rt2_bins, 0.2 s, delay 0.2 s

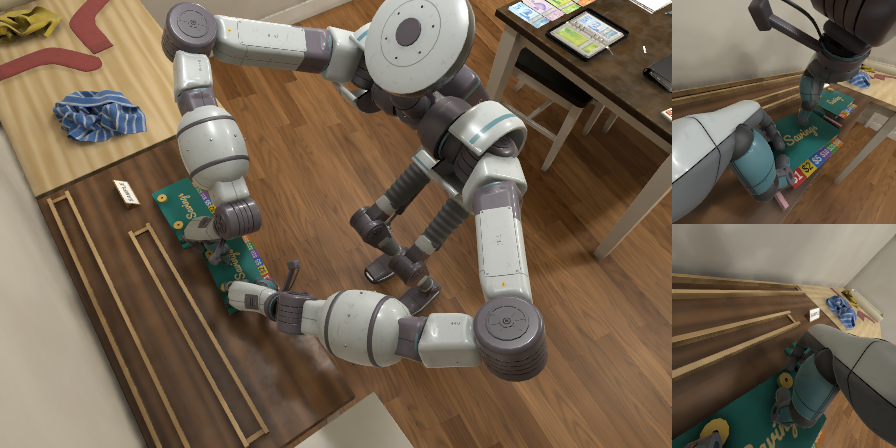R 709 -106 28, -1 1 -100, 40 -92 -1, 20, tips 24 30 133, 25 85 135, 9 55 89. L 666 30 22, -35 -53 -77, -84 55 0, 2, tips 26 -43 131, 27 -74 133, 9 -55 82. Camera 874 633 1218, -34 -43 -83, -80 60 1

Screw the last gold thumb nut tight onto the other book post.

0 129 128 128 128 128 215 216 128 128 128 128 128 128 128 128 129 128 128 128 128 128 128 240 128 129 128 128 128 128 128 128 129
